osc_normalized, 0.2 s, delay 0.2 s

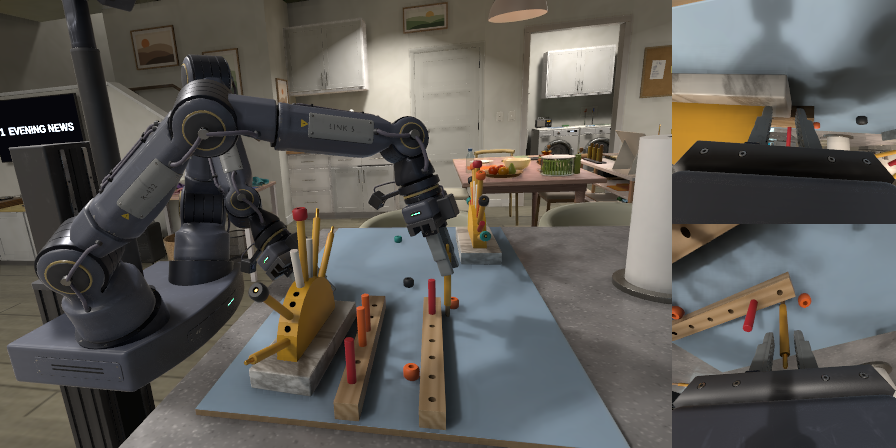R 672 -75 107, 32 -10 -94, 29 96 0, 26. L 450 -87 55, 70 -21 -68, 26 97 -2, 30. Base. Camera 648 -762 361, -23 94 -25, 97 22 -7

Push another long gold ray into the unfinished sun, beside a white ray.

[0.000, 0.000, 0.000, 0.000, 0.000, 0.000, 1.00, 0.000, 0.000, 0.000, 0.000, 0.000, 0.000, 0.46, 0.000, 0.000, 0.000]
